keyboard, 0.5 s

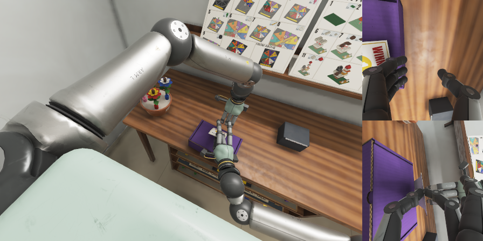R 162 592 335, -2 30 95, 22 -93 30, 0, tips 0 -6 144, 23 78 145, 0 7 146, -23 86 142. L 251 607 458, 9 99 12, 53 -15 83, 60, tips 0 39 145, 23 -38 147, 0 -38 147, -23 -38 146. Base. Camera 1500, 0 81 58, 100 0 0

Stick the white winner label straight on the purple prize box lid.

R> a7 f36 s5 e1 L> a11 f12 s5
